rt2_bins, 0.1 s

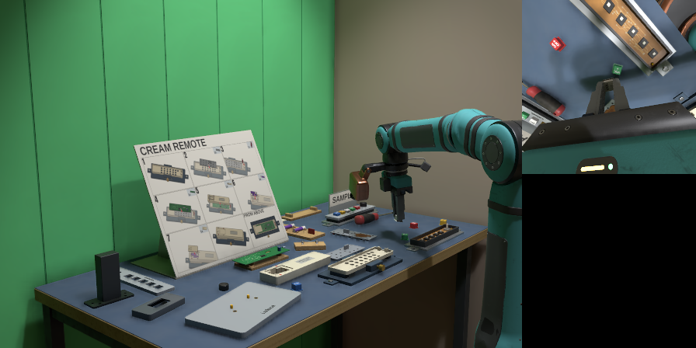R 448 -367 69, -5 -10 -99, -72 69 -3, 16. Camera -244 1280 514, 57 -80 -18, -82 -58 -1

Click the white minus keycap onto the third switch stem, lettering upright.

0 114 126 127 124 132 153 255
